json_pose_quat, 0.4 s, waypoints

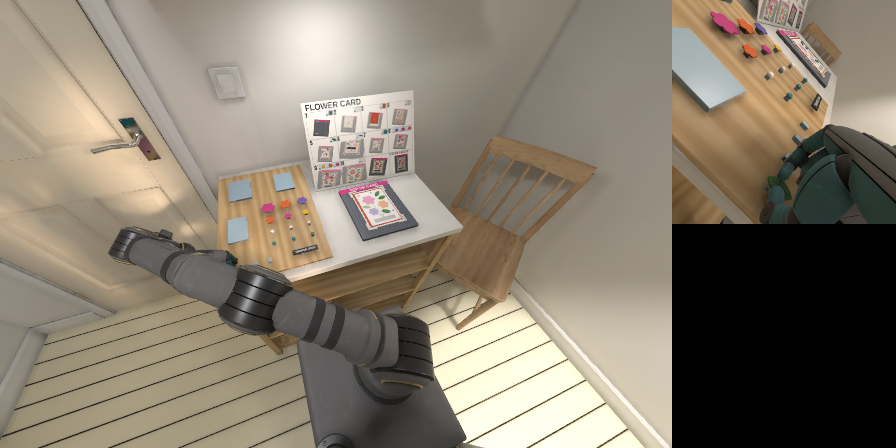R 394 334 18, 0 0 -100, 0 -100 0, 4, tips 15 25 91, 16 47 92, 6 36 55. Base. Head -18 50. Camera 13 136 578, 61 -20 -77, -31 -95 0
{"arm": {"position": [0.394, 0.334, 0.018], "rotation": [0.002, 1.000, 0.001, 0.002], "gripper": 0.004, "thumb": [0.015, 0.025, 0.091], "index": [0.016, 0.047, 0.092], "middle": [0.006, 0.036, 0.055]}, "base": [0.000, 0.000, 0.000], "head": [-0.313, 0.873]}

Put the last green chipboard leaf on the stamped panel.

{"arm": {"position": [0.405, 0.290, 0.044], "gripper": 0.000, "thumb": [0.015, 0.028, 0.089], "index": [0.016, 0.043, 0.090]}, "head": [-0.311, 0.873]}
